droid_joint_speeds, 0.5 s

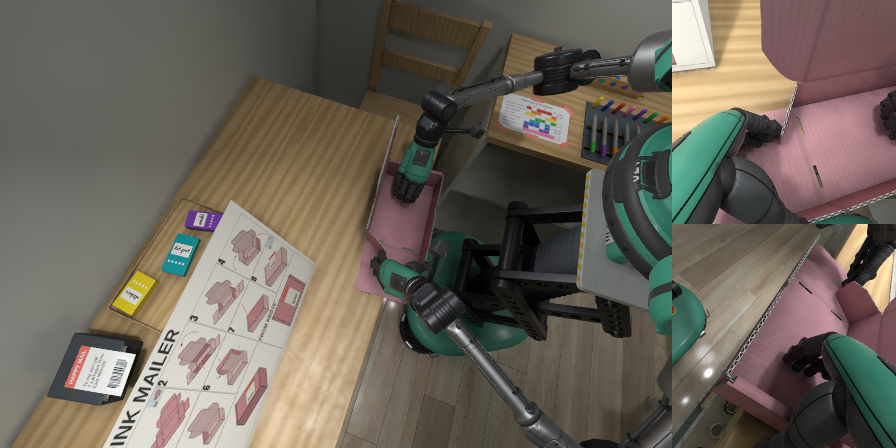R joints 38 33 -51 98 67 -76 -50, 410 -64 824, 2 -15 -99, -8 98 -15, 87, tips 15 -4 124, 21 99 125, 4 97 125, -12 98 121, -27 98 106. L joints -6 51 -12 121 58 -59 50, 376 168 856, -22 -61 -76, -94 -6 33, 96, tips 15 12 123, 21 -108 123, 4 -107 125, -12 -107 122, -28 -104 102. Torso joints 304. Base. Camera 472 417 1570, 11 -36 -93, -93 -36 2

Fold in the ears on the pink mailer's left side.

[0.00, 0.00, 0.00, -0.01, 0.00, 0.00, 0.00, 0.04, 0.000, 0.000, 0.000, 0.000, 0.000, 0.000, 0.000, 0.005, 0.002, 0.000, 0.000, 0.000, 0.000, 0.000, 0.000, -0.28, -0.11, 0.01, -0.02, -0.44, 0.68, -0.21, 0.00, 0.000, 0.000, 0.000, 0.000, 0.002, 0.000, 0.000, 0.000, 0.000, 0.000, 0.000, 0.000, 0.000, 0.000, 0.000, 0.000, 0.000, 0.000, 0.000]
